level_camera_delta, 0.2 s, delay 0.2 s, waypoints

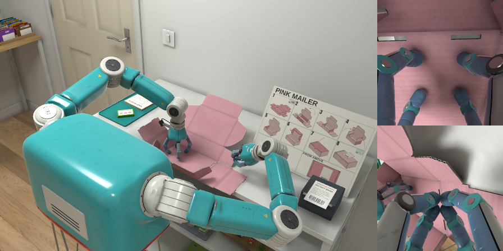R 196 899 1101, -48 64 60, -26 55 -80, 5, tips 0 -9 123, 9 0 123, 0 9 123, -9 0 123. L -36 953 1205, 0 100 -1, -11 1 99, 53, tips 0 33 123, 33 0 123, 0 -34 123, -33 0 123. Base. Camera 968, 1 56 83, 100 -1 0

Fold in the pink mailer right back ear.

R525542542507507505500t500500500i500500500m500500500r500500500 L499508499498501501501t500500500i500500500m500500500r498500501 B501500500
